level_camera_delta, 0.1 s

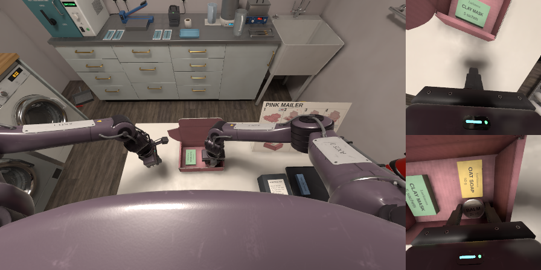R 51 762 266, 0 100 0, 100 0 4, 51. L -213 672 241, 14 99 0, 29 -3 -96, 0. Base. Head 0 60. Camera 785, 0 87 50, 100 0 0

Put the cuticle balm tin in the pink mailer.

R500502500500500500508 L500500500500500500500 B500500500
